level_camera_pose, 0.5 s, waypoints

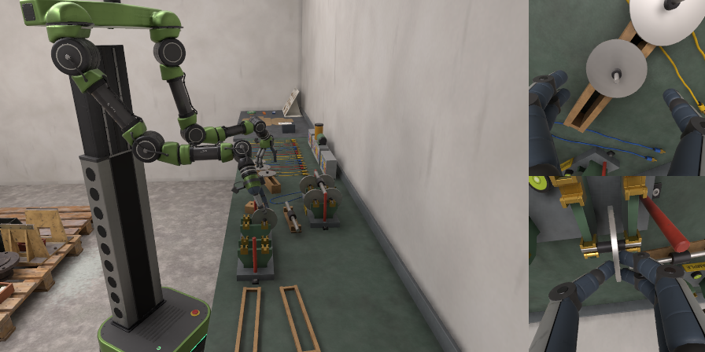R -15 597 1250, 34 94 6, -2 -5 100, 1, tips 0 -9 145, 12 9 147, -12 9 147. L 2 622 1901, 0 100 0, 70 0 71, 112, tips 0 65 145, 12 -64 147, -12 -64 147. Base. Camera 1600, -1 35 94, 100 2 0
R496649562534594506498495600001t500500500i500500500m500500500 L501656725500600500570500571112t500500500i500500500m500500500 B500500500

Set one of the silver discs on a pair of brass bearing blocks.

R496649562534594506498495600015t500492500i500506500m500506500 L500656725500600499570500571112
